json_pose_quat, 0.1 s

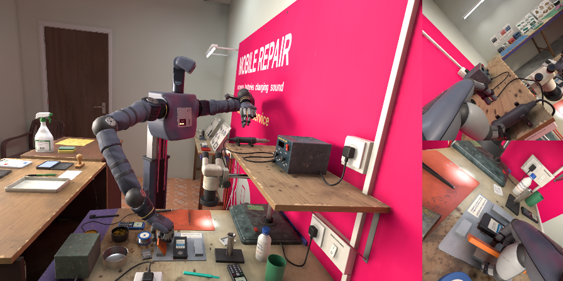R 460 -459 23, 1 1 -100, 77 64 1, 18, tips 15 22 124, 15 67 125, 6 44 64, -10 41 57, -21 41 52. L 490 60 470, 22 -25 -94, -63 70 -34, 46, tips 15 -16 124, 24 -77 126, 6 -77 125, -10 -40 66, -21 -39 59. Base. Camera 1062 -1046 630, -56 80 -21, 80 59 9
{"right": {"position": [0.460, -0.459, 0.023], "rotation": [0.001, 0.424, 0.906, 0.005], "gripper": 0.018, "thumb": [0.015, 0.022, 0.124], "index": [0.015, 0.067, 0.125], "middle": [0.006, 0.044, 0.064], "ring": [-0.010, 0.041, 0.057], "little": [-0.021, 0.041, 0.052]}, "left": {"position": [0.490, 0.060, 0.470], "rotation": [0.062, -0.351, 0.921, -0.159], "gripper": 0.046, "thumb": [0.015, -0.016, 0.124], "index": [0.024, -0.077, 0.126], "middle": [0.006, -0.077, 0.125], "ring": [-0.010, -0.040, 0.066], "little": [-0.021, -0.039, 0.059]}, "base": [0.000, 0.000, 0.000]}

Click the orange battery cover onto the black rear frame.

{"right": {"position": [0.460, -0.459, 0.022], "rotation": [0.000, 0.424, 0.906, 0.003], "gripper": 0.003, "thumb": [0.016, 0.038, 0.120], "index": [0.017, 0.054, 0.122], "middle": [0.006, 0.045, 0.063], "ring": [-0.011, 0.042, 0.056], "little": [-0.021, 0.042, 0.051]}, "left": {"position": [0.490, 0.059, 0.469], "little": [-0.022, -0.039, 0.059]}}
